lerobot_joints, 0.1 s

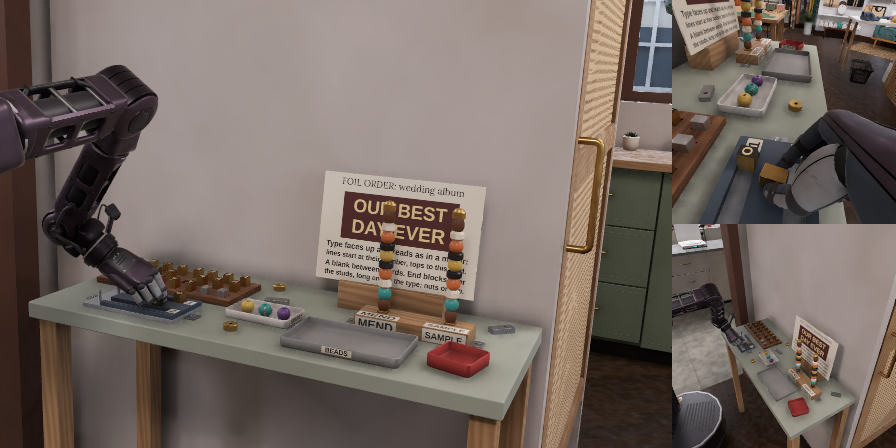R joints 103 -14 -141 101 -107 81 31, 479 5 29, 57 9 -82, 15 -99 0, 3, tips 12 28 104, 13 50 105, 6 36 61, -8 34 54, -18 33 49. Torso joints 642. Base. Camera -260 -1119 462, 71 67 -21, 70 -72 5
{"j1.pos": 103.2, "j2.pos": -13.6, "j3.pos": -140.8, "j4.pos": 100.6, "j5.pos": -106.7, "j6.pos": 80.8, "j7.pos": 31.3, "grip.pos": 3, "thumb_x.pos": 12.4, "thumb_y.pos": 27.5, "thumb_z.pos": 104.3, "index_x.pos": 13.2, "index_y.pos": 49.5, "index_z.pos": 105.2, "middle_x.pos": 5.7, "middle_y.pos": 36.3, "middle_z.pos": 61.0, "ring_x.pos": -8.2, "ring_y.pos": 34.2, "ring_z.pos": 53.9, "little_x.pos": -18.0, "little_y.pos": 33.1, "little_z.pos": 49.0, "t1.pos": 641.8, "forward.pos": 0.0, "left.pos": 0.0, "turn_left.pos": 0.0}

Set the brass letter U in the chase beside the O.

{"j1.pos": 103.9, "j2.pos": -13.4, "j3.pos": -140.4, "j4.pos": 101.1, "j5.pos": -106.4, "j6.pos": 80.9, "j7.pos": 31.2, "grip.pos": 0, "thumb_x.pos": 14.6, "thumb_y.pos": 44.1, "thumb_z.pos": 98.3, "index_x.pos": 16.0, "index_y.pos": 34.4, "index_z.pos": 98.4, "middle_x.pos": 5.7, "middle_y.pos": 36.3, "middle_z.pos": 58.0, "ring_x.pos": -8.2, "ring_y.pos": 34.2, "ring_z.pos": 52.0, "little_x.pos": -17.8, "little_y.pos": 33.0, "little_z.pos": 47.9, "t1.pos": 641.8, "forward.pos": 0.0, "left.pos": 0.0, "turn_left.pos": 0.0}
